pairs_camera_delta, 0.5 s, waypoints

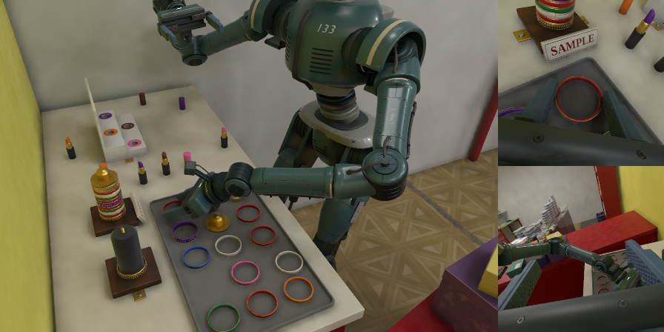R -125 -317 983, 47 57 -67, -88 34 -34, 110. L -181 98 1017, -77 32 54, 31 -56 77, 59. Base. Camera 703, 0 -81 -59

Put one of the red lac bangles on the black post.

R: position x=+0 y=+0 z=+0 | L: position x=-30 y=-39 z=-141 rotation rx=+0.0 ry=-10.5 rz=-7.6 grip=-3
